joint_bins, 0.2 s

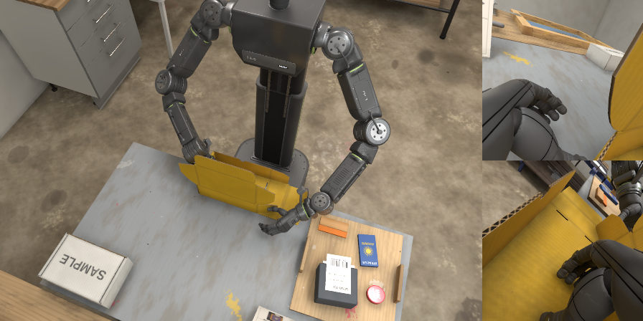R joints 35 29 -59 87 72 -59 -51, 450 -45 875, 0 1 -100, 4 100 1, 44, tips 12 11 104, 17 67 106, 3 68 105, -10 68 102, -23 70 92. L joints 31 42 -56 71 135 -29 -22, 545 157 912, -8 -86 -51, -100 9 1, 54, tips 13 -6 105, 17 -73 105, 3 -73 105, -10 -73 102, -23 -73 92. Torso joints 856. Base. Camera 1042 275 2109, -49 -20 -85, -37 93 -1

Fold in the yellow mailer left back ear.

128 128 128 128 128 128 128 148 128 128 128 128 128 128 128 128 128 128 128 128 128 128 128 122 133 125 145 124 141 134 151 128 125 128 128 131 128 128 130 128 128 131 128 128 129 128 128 128 128 128
